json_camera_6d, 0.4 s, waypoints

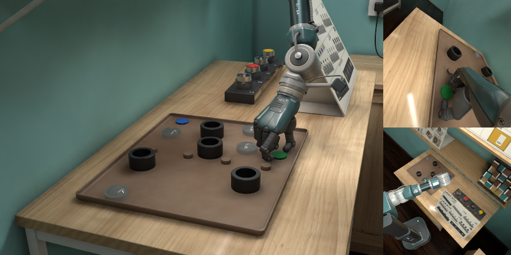R 195 69 1087, 2 92 39, -70 30 -65, 28, tips 16 17 106, 16 77 107, 6 43 74, -10 40 66, -21 39 59. Base. Camera 494, -3 -92 -39
{"arm": {"position": [0.195, 0.069, 1.087], "rotation": [0.717, 0.258, -0.648, -0.697, 0.295, -0.653], "gripper": 0.028, "thumb": [0.016, 0.017, 0.106], "index": [0.016, 0.077, 0.107], "middle": [0.006, 0.043, 0.074], "ring": [-0.010, 0.040, 0.066], "little": [-0.021, 0.039, 0.059]}, "base": [0.000, 0.000, 0.000]}

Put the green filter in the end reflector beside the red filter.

{"arm": {"position": [0.195, 0.071, 1.087], "rotation": [0.717, 0.257, -0.648, -0.697, 0.296, -0.654], "gripper": 0.019, "thumb": [0.017, 0.023, 0.106], "index": [0.017, 0.070, 0.107], "middle": [0.006, 0.043, 0.074], "ring": [-0.010, 0.040, 0.066], "little": [-0.021, 0.039, 0.059]}, "base": [0.000, 0.000, 0.000]}
